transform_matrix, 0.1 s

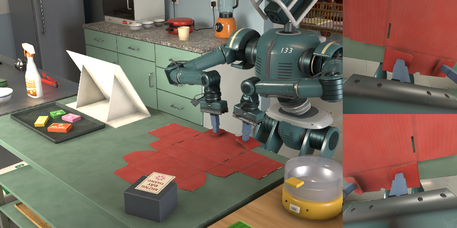R 367 -84 22, 0 14 -99, 0 -99 -14, 0. L 364 66 33, 0 -11 -99, 1 -99 11, 0. Base. Camera 1680 1146 777, -62 -70 -36, -74 67 -3
right matrix: 1.000 -0.002 0.000 0.367 -0.002 -0.991 0.135 -0.084 0.000 -0.135 -0.991 0.022; gripper: 0.000
left matrix: 1.000 0.013 -0.003 0.364 0.013 -0.994 -0.109 0.066 -0.005 0.109 -0.994 0.033; gripper: 0.000
base: 0.000 0.000 0.000

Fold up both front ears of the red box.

right matrix: 1.000 -0.002 -0.005 0.366 -0.001 -0.991 0.135 -0.083 -0.006 -0.135 -0.991 0.016
left matrix: 1.000 0.014 0.001 0.365 0.014 -0.991 -0.131 0.061 -0.001 0.131 -0.991 0.018
